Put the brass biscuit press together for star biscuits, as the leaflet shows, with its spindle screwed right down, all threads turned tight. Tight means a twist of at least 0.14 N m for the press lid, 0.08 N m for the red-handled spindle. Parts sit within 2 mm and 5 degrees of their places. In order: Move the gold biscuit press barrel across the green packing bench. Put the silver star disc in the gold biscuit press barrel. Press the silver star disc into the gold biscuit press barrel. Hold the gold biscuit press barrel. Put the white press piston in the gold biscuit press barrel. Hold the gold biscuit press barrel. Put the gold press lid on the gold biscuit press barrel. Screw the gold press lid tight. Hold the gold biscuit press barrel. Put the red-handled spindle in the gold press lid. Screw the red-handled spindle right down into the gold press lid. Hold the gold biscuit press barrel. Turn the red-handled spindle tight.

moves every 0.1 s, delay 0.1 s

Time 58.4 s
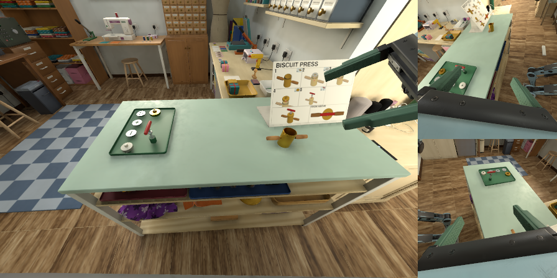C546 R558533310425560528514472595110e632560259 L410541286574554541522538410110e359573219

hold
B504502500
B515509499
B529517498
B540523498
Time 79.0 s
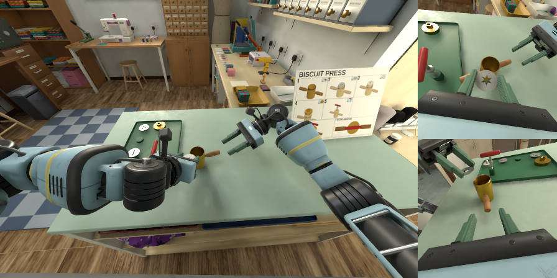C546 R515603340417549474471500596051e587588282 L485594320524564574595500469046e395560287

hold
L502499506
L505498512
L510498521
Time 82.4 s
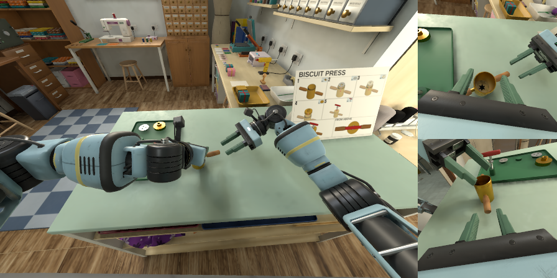C546 R513604339417549474470500595036e586589282 L491594332524565573595500469057e400558290

R483508494 L463476493488502504500e468475484
R486507496 L456485491485502505496
R489506497 L455493491484502506500
R491505497500500500471 L457499492483502506497
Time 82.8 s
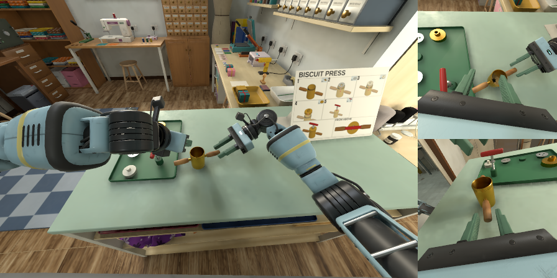C546 R506607337417548473469500595036e583591281 L476585330521577560594500467053e388547284

R495503498 L460502492483502506500
L461504491483502506497
L461506491483502506500
L460508491483502506500
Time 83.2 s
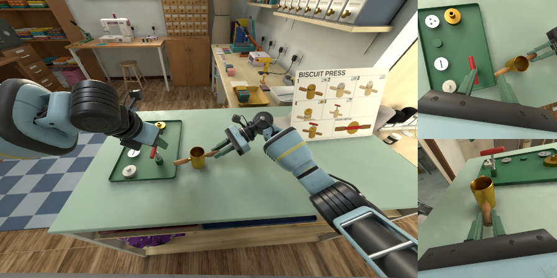C546 R504608336417548473469500595019e582592281 L457585326515591538593500464047e378544276

L458512491483502507500
L456517491484502507500
L458524492486501506500e489503487
L463528493488501505497e492504490
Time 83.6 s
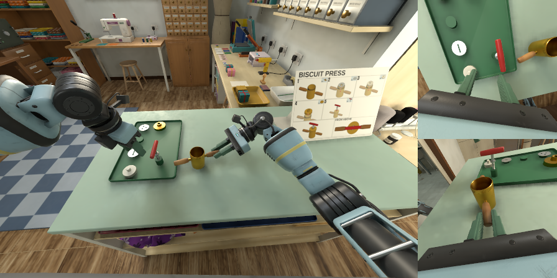C546 R504608336417548473469500595019e582592281 L439590322507599514592499461047e373544270

L476525495491501504500
L489519498495501503500
L497511499
hold
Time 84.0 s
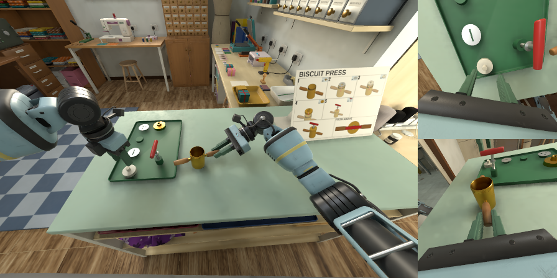C546 R504608336417548473469500595019e582592281 L428600320501600500591499459044e371546267

hold
hold
hold
L499505501500500500496
L498510501500500500486
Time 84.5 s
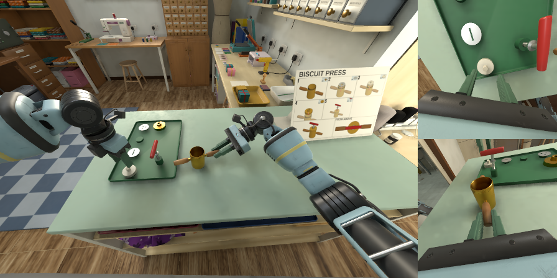C546 R504608336417548473469500595019e582592281 L428601319500600500591500459044e371546267

L498514501
L498516501
L498516501500500501500
L499514500
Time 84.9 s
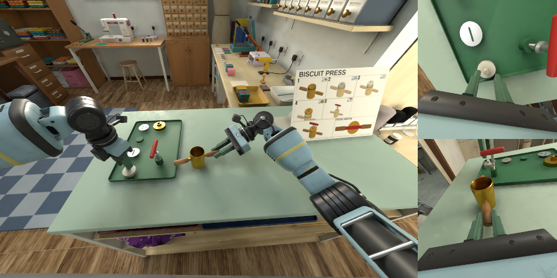C546 R504608336417548473469500595019e582592281 L427607320500600500591499459030e370548267

L500512500
L500509500
L500505501
L500502501
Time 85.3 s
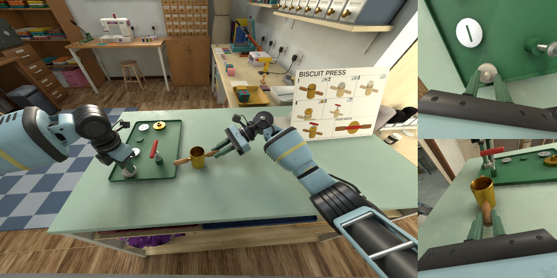C546 R504608336417548473469500595019e582592281 L427612320500600500591500459030e371550267

hold
L500500500500500500476
hold
hold
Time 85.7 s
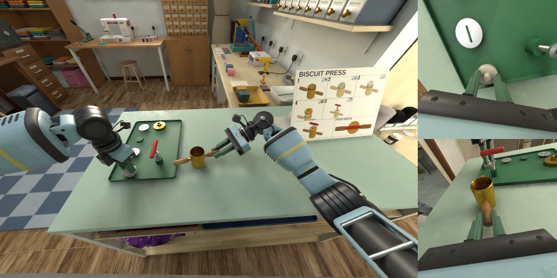C546 R504608336417548473469500595019e582592281 L427613320500600500591500459024e371551267

hold
hold
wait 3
L500493499
L500484499501499500500
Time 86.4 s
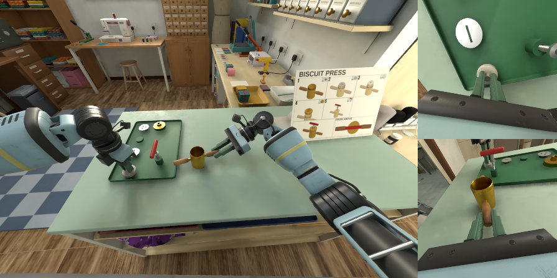C546 R504608336417548473469500595019e582592281 L427613320500600500591500459013e371551267

L503474500
L508465500e502485504
L518459500e508482511
L527457499e514483517
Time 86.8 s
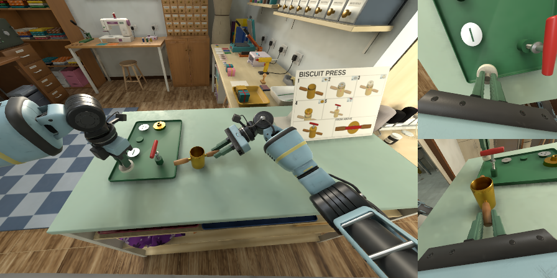C546 R504608336417548473469500595019e582592281 L428602320500600501592501460013e371547267

L535461500e518484521
L541465500499501499500
L546471500
L549476500500500500500
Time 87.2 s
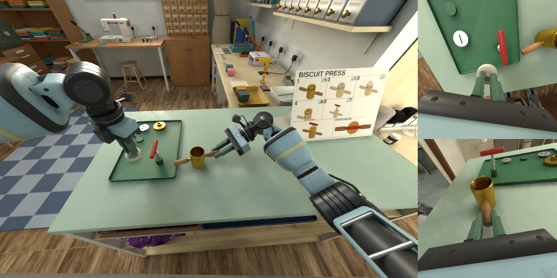C546 R504608336416548473469500595019e582592281 L445583320500600500591500459013e382538280

L551483500e537489527
L552488501e540488525
L552497501e541494523
L551506500e540500520
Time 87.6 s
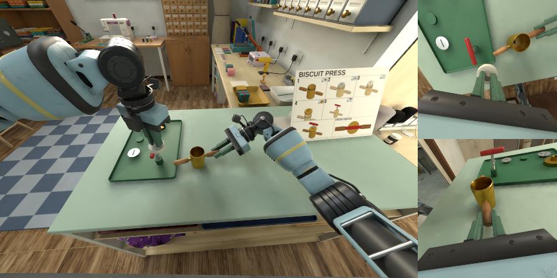C546 R504608336417548473469500595019e582592281 L465577320499600500592501460013e395535288

L544521500e535508516
L534530501e526513511
L519531500e514515506
L507523500
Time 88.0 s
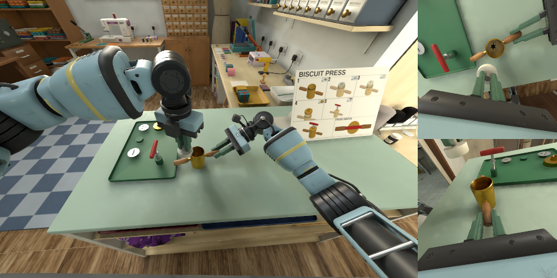C546 R504608336417548473469500595019e582592281 L484584320499600500591501460013e411537296

L501511500
hold
L500500500
hold
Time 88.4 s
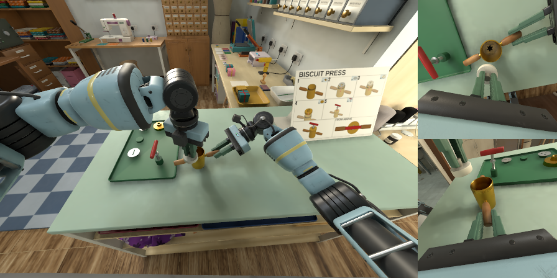C546 R504608336417548473469500595019e582592281 L486590320500600501592500460013e412540296

hold
L502500508
L505501516
L509503523
L511506527499500500500
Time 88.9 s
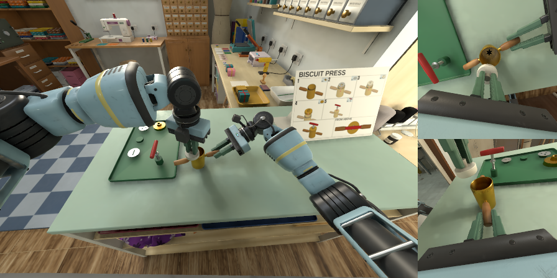C546 R504608336417548473469500595019e582592281 L487591324500600500591500460013e414540297

L507509519
L503511508
L500511502
L500510500
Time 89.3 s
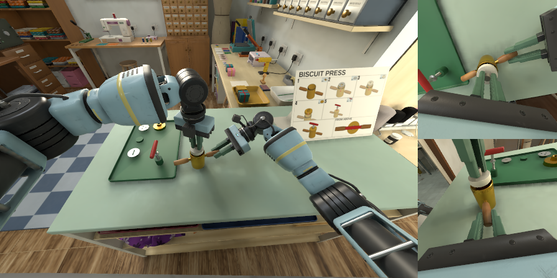C546 R504608336417548473469500595019e582592281 L490595331500600499591500460013e420543298

L500515500
L500520500e500507500
L500519500
L500515500501500500510
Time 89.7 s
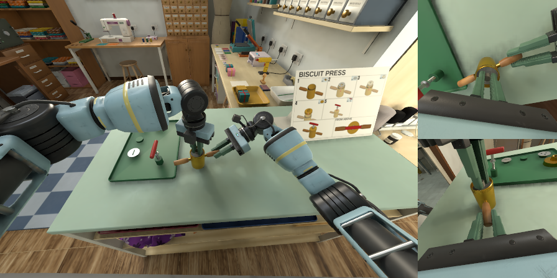C546 R504608336417548473469500595019e582592281 L490602331500600499591500460013e420546298

L500509500500500500505
hold
hold
L500500500
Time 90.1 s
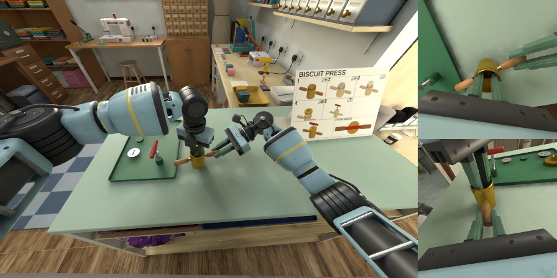C546 R504608336417548473469500595019e582592281 L490605331500600499591500460018e420548298

hold
hold
L500493500
L499485501500500500503
L497479503501499499500
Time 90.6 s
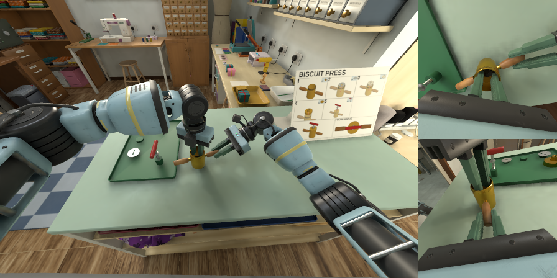C546 R504608336417548473469500595019e582592281 L490603331500600499591500460018e420547298

L493479507501498499507
L482485518502496499500
L472495528504494499511
L465502535505492498500e480498494
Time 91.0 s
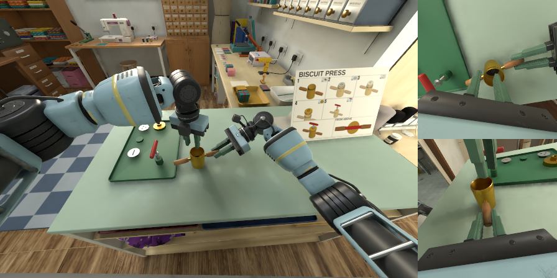C546 R504608336416548473469500595019e582592281 L484596337501600502593500464033e417544298

L463505537506490498515
L463506538508488498500
L464509537509487498517
L463509538509487499500
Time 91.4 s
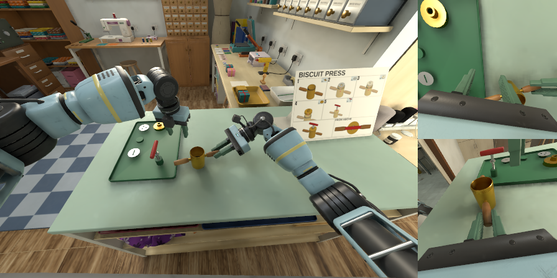C546 R504608336416548473469500595019e582592281 L469598353503599513598499479060e409544295

L462508538509487499513
L463508537509487499500
L463509537508488500500
L464509536507491500500e501502500
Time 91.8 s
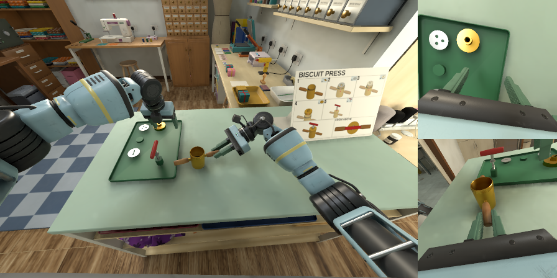C546 R504608336416548473469500595019e582592281 L452602369501597525600499499080e405547294

L467508533506493500500
L474505525504495501500
L484504516502497501500
L494502508
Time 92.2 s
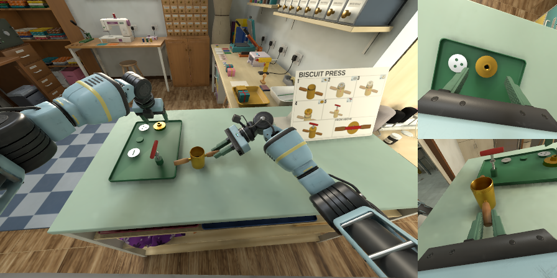C546 R504608336416548473469500595019e582592281 L439605382498595532600500508080e407549294

hold
L500500500
hold
hold
hold
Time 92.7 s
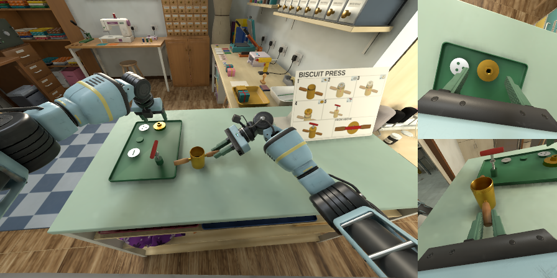C546 R504608336416548473469500595019e582592281 L438606383497595532600500509080e408549295

L501506502500500500494
L501513505500500500489
L502519506
L502519506
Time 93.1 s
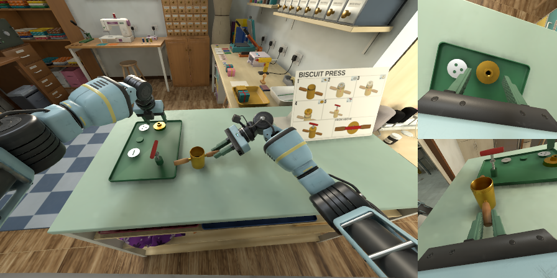C546 R504608336416548473469500595019e582592281 L438609384497595532600500509069e410551295

L500517504
L500512502
L500506501
hold
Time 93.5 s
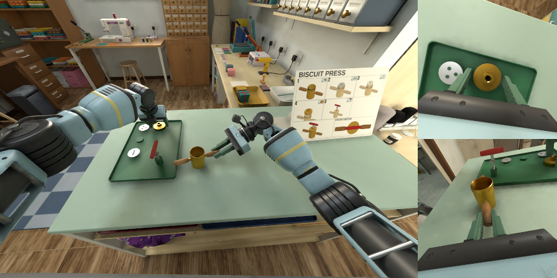C546 R504608336416548473469500595019e582592281 L439616386497595532600500509069e413554296

L500500500
L500500500500500500481
hold
hold
hold
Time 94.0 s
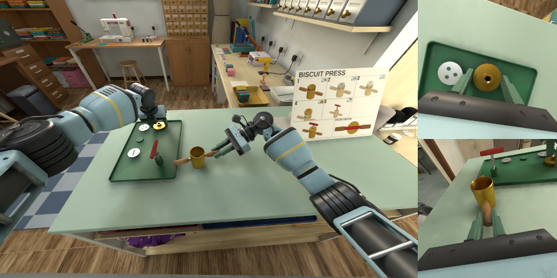C546 R504608336416548473469500595019e582592281 L439616386497595532600500509059e414554296

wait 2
L500494500
L501486499
L507479492500501500500
L516476483500502500500
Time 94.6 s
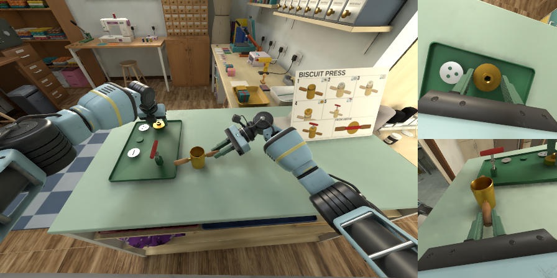C546 R504608336416548473469500595019e582592281 L439613386497595532600500509059e413553296

L526476473500503500500e480485494
L533480465500504500500
L537483461500505500500
L537484461499506500500
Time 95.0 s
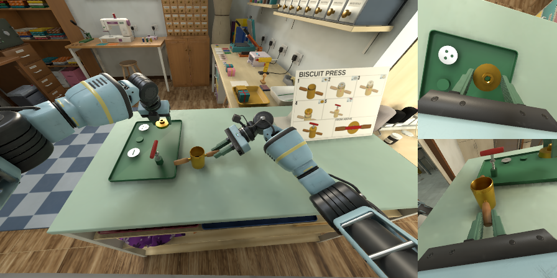C546 R504608336416548473469500595019e582592281 L449603375498594533600500504059e405547294

L538486461499507500500
L538487461499507500500
L538488461499507500500e504491502
L539488461500506499500e507491503
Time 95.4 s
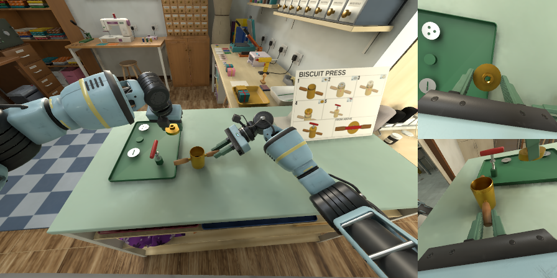C546 R504608336417548473469500595019e582592281 L465597357501594533600500495059e403545293

L539490460500506499500e510493504
L538492461499505500500
L535497464499504500500
L530502470500503500500
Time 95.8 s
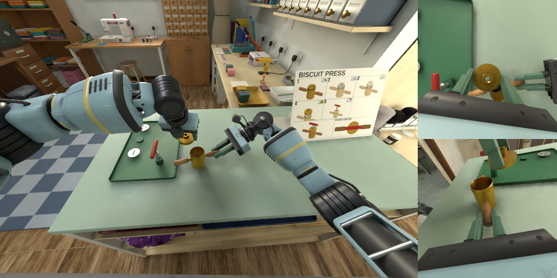C546 R504608336417548473469500595019e582592281 L482593340505594532599500486059e407542295

L517509482500502500500
L507513493
L501509498
hold
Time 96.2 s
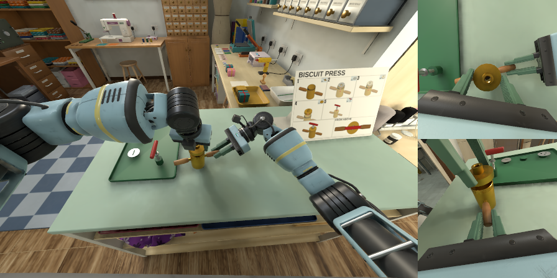C546 R504608336416548473469500595019e582592281 L490597331506595532599500483059e411544296

L500500500
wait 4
L500501501
L500503501
L501504500
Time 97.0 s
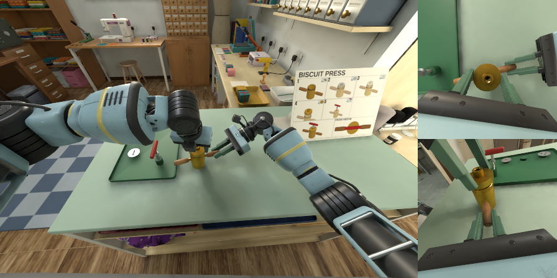C546 R504608336417548473469500595019e582592281 L490597332506594532599500483059e411544296

L501504500
L500504500
L500504500
L500505500
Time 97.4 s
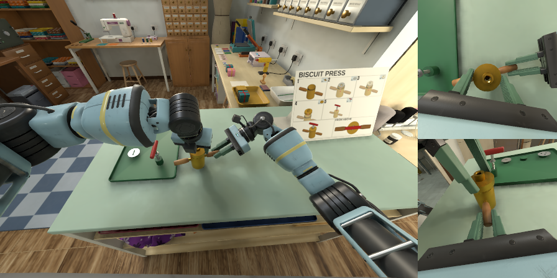C546 R504608336417548473469500595019e582592281 L490599332506595532599500483059e412545296

R500500500 L500500500
hold
hold
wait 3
L500500500500500501510
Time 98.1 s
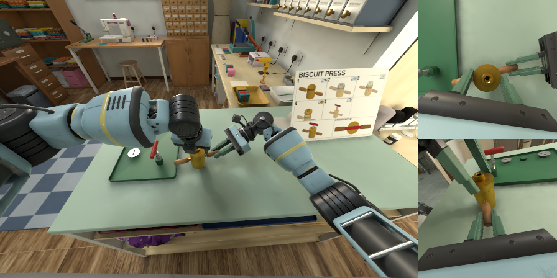C546 R504608336417548473469500595019e582592281 L490599332506594532599500483059e411546296

L500500500499500501508
hold
L500500500500500500500
hold
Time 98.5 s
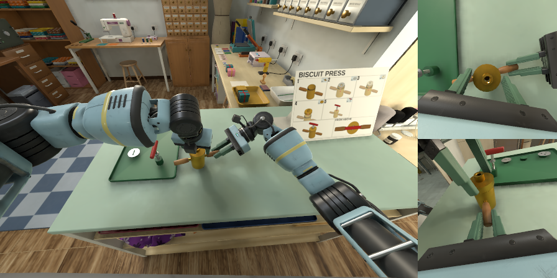C546 R504608336417548473469500595019e582592281 L490599332505595531599500483067e412545296

L500500500498500500500
L500501500495500500500
L500501500491500502500
L500502499487500503500
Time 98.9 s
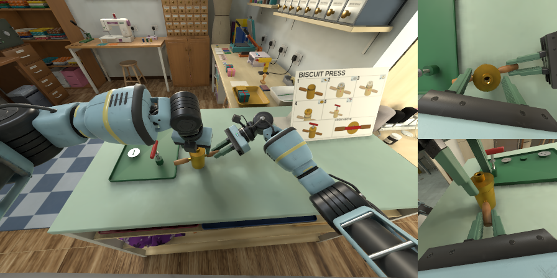C546 R504608336417548473469500595019e582592281 L490600332505596527599500483067e412546297

L501501499485500503500
L500501498484500502500
L500501499488500502500
L500501499492499501500
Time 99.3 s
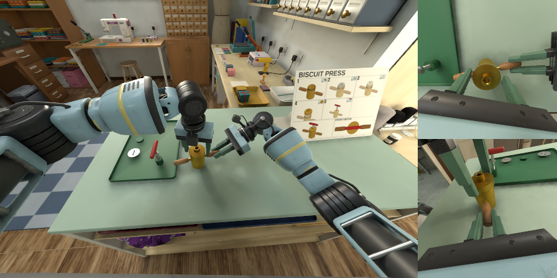C546 R504608336417548473469500595019e582592281 L490600331501600505599500483067e418546298

L500500500496482500500
L500500500499460500500e503499501
L500500500500449501500
L500500500500447500500
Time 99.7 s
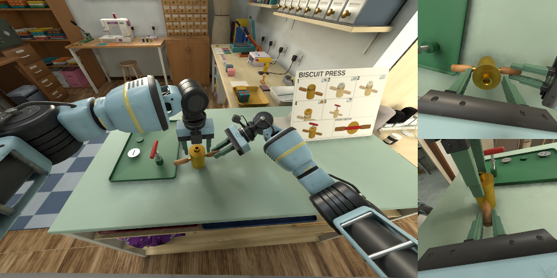C546 R504608336417548473469500595019e582592281 L490600331500600500598500522067e420547298

L500501500500446500500e500500500
L500500500500446500500
L500499501500447500500
L500500500500447500500
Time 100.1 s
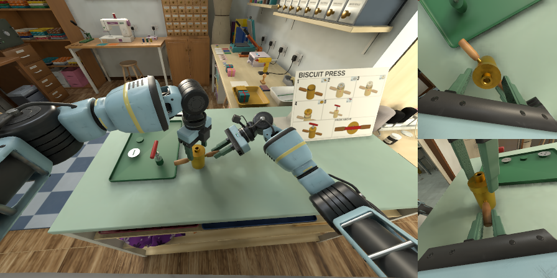C546 R504609336417548473469500595019e582592281 L490600331500600500551500586067e420547299

L500500500500446501500e500499500
L500500500499446501500
L500500500500447500500
L500500500500447500500e500501500
